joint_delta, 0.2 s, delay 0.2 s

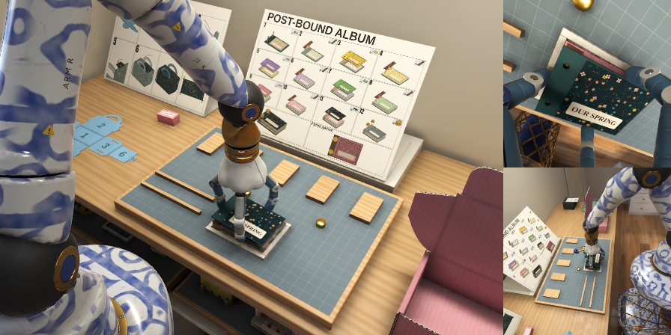R joints -24 31 -32 123 29 34 61, 437 -27 60, 0 0 -100, -2 -100 0, 93, tips 0 -52 146, 48 27 146, -48 28 146. Torso joints 530. Base. Camera -47 -367 658, 65 43 -63, 55 -83 0

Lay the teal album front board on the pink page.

R506508507500508492494485t500503500i486497499m515497500 B500500500
